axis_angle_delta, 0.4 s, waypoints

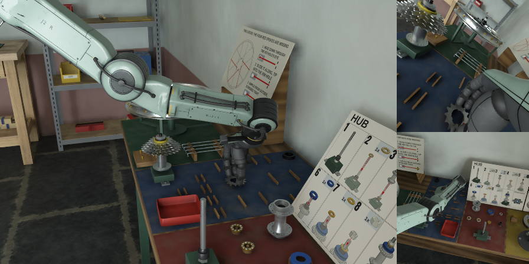R 674 12 27, 1 1 -100, -10 99 1, 40, tips 19 28 149, 31 84 150, 8 89 150, -13 49 80. Base. Camera 402 -979 586, 15 91 -38, 99 -16 -1

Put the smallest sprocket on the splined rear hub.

position: -0.1 0.0 -0.1; rotation: -0.06 0.99 0.12 0.1; gripper: 2.4; thumb: 0.1 1.0 -0.2; index: -0.1 -0.6 -0.1; middle: 0.0 -0.5 -0.1; ring: 0.0 0.0 -0.4
base: 0.0 0.0 0.0
